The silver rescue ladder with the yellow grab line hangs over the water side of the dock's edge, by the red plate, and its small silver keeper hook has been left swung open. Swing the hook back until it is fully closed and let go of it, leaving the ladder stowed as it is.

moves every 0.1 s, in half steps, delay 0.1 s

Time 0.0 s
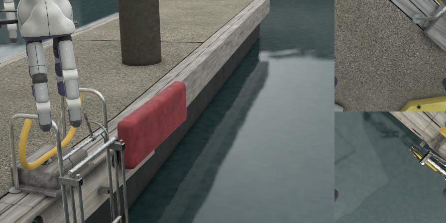C518 R436579531500600500471500596202t529383735i529616735m471616735r471384735e399505419 L385560667500600500529500404202t529617735i529383735m471383735r471617735e303500748

hold
R504502513499494499500
R509504536497486497500
R514506564496478496500
R520506588494470494500
R526504603493466493500
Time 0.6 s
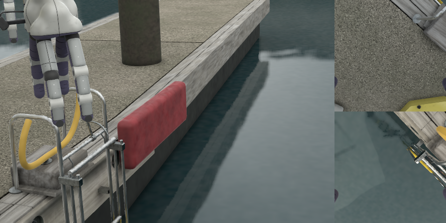C518 R439580540501600498460502591202t529383735i529616735m471616735r471384735e401505427 L385560667500600500529500404202t529617735i529383735m471383735r471617735e303500748

R525502608493464493500e527482615
R523504605495466491500e520480608
R525504608496466490500
R524506607496464490500
R524506601496464490500
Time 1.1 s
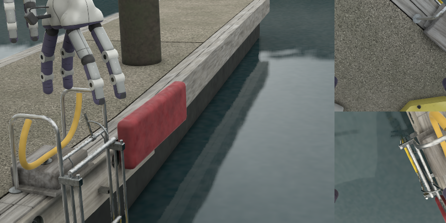C518 R446581568507600493432510573202t529383735i529616735m471616735r471384735e407501458 L385560667500600500529500404202t529617735i529383735m471383735r471617735e303500748

R523508597497464489500
R522512593497464489500
R516514578497468489500e492488571
R515514565497472489500
R511512547499478490500
